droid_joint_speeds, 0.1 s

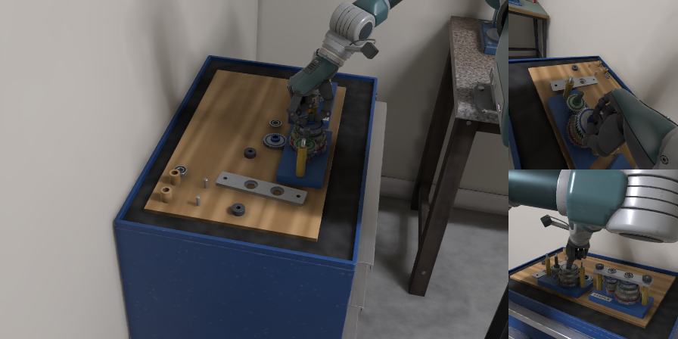R joints 71 74 -94 126 67 -37 27, 422 -147 88, -11 17 -98, 83 56 0, 7, tips 19 31 107, 18 61 109, 7 45 62, -10 43 56, -22 42 51. Torso joints 862. Base. Camera 334 950 831, 14 -77 -62, -98 -21 3

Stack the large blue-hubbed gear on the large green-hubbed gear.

[0.00, 0.00, 0.00, 0.00, 0.00, 0.00, 0.00, 1.00, 0.000, -0.070, 0.030, -0.012, 0.080, 0.030, 0.000, 0.000, 0.000, 0.000, 0.000, 0.000, 0.000, 0.000, 0.000, 0.000, 0.000, 0.000, 0.00]
